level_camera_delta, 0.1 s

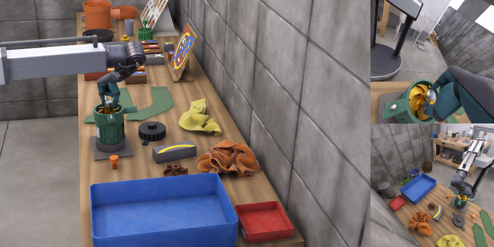R -267 805 1709, -1 100 0, -86 -1 50, 13, tips 15 24 122, 15 68 123, 7 36 86, -9 31 78, -18 32 70. Base. Camera 990, 1 46 89, 100 -1 0

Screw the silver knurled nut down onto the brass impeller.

R499500499500500500490t500507500i500497500m500500500r500500499l500500501
